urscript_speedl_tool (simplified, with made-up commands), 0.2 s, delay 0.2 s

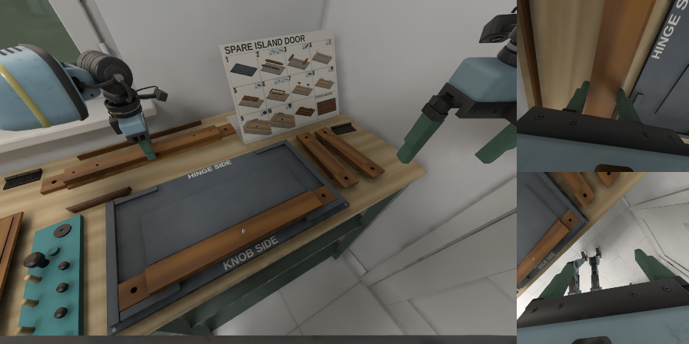R 277 195 208, 0 100 0, 100 0 0, 110. L -307 370 411, -1 100 1, 48 1 -88, 48. Base. Head 0 49. Camera 445, 0 75 66, 100 0 0

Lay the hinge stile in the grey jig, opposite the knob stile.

right: speedl(in_tool([0.000, 0.000, 0.000, 0.00, 0.00, 0.00]), a=5)
right: rq_move(0)
left: speedl(in_tool([0.209, 0.154, -0.013, 0.02, 0.02, 0.09]), a=5)
left: rq_move(168)
set_base([0.000, 0.000, 0.00])
set_head([0.00, 0.00])
